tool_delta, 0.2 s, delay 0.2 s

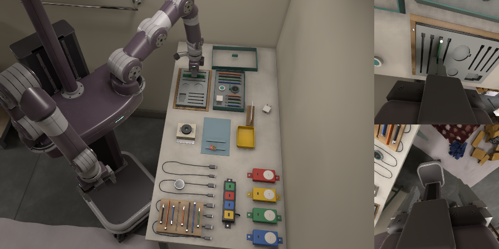R -309 1093 439, 0 100 0, -75 0 -66, 94. L 34 1280 1134, 0 100 -1, -10 -1 -99, 3. Base. Camera 2146, 0 84 54, 100 0 0

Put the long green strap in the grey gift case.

R500500500 L500500510500500500498 B500500500
